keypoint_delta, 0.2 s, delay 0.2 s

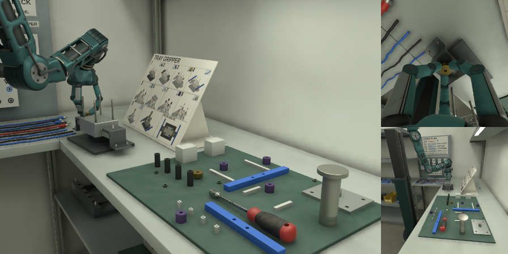R -355 272 1224, 0 100 0, 82 1 -57, 19, tips 0 -16 149, 16 9 151, -16 9 150. Base. Camera 361, 0 26 97, 100 0 0

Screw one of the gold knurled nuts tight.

R500499499515500495486500506t500524485i467480473m533481474 B500500500
